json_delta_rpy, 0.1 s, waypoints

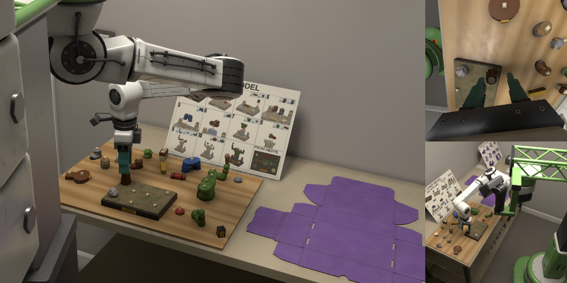R 686 -44 930, 0 0 -100, 100 2 0, 47. Base. Camera -626 -253 1651, 90 -3 -43, 0 -100 7

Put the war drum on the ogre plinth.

{"arm": {"position": {"x": 60.7, "y": 8.0, "z": 16.7}, "rotation": {"roll": -0.1, "pitch": -0.1, "yaw": 1.0}}, "base": {"forward": -0.3, "left": 0.3, "turn_left": 0.0}}
